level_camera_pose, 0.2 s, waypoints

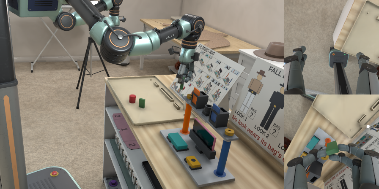R 202 425 1094, 0 100 0, 49 0 87, 12, tips 0 -18 130, 12 21 131, -12 1 128. L -138 426 1699, 0 100 0, 60 0 -80, 126, tips 0 75 145, 12 -74 147, -12 -74 147. Base. Camera 643, 3 41 91, 100 -8 0
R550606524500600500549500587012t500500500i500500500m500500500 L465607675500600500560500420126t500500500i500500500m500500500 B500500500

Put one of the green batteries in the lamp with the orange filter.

R558596513500600500529500596000t500507497i500490496
